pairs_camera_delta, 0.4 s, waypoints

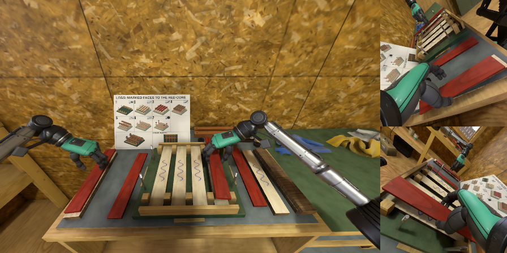R 102 135 512, -17 84 52, -99 -14 -10, 41, tips 15 19 124, 23 75 125, 6 75 125, -10 43 56, -22 42 51. L -403 166 524, 0 85 52, -99 6 -10, 56, tips 15 -11 125, 23 -82 126, 7 -82 125, -10 -40 67, -22 -39 60. Base. Head 0 26. Camera 871, 0 -85 -52

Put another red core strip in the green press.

R: position x=+0 y=+9 z=+5 rotation rx=-0.5 ry=-0.9 rz=+0.6 grip=-15 thumb thumb_x=+3 thumb_y=+42 thumb_z=-16 index index_x=-2 index_y=-23 index_z=-6 middle middle_x=+0 middle_y=-22 middle_z=-7 ring ring_x=+0 ring_y=+0 ring_z=+0 little little_x=+1 little_y=+0 little_z=+0 | L: position x=+1 y=+16 z=+9 grip=+1 thumb thumb_x=+0 thumb_y=+0 thumb_z=+0 index index_x=+0 index_y=+0 index_z=+0 middle middle_x=+0 middle_y=+0 middle_z=+0 ring ring_x=+0 ring_y=+1 ring_z=+0 little little_x=+0 little_y=+0 little_z=-1 | base forward=+0 left=+0 turn_left=+0.0
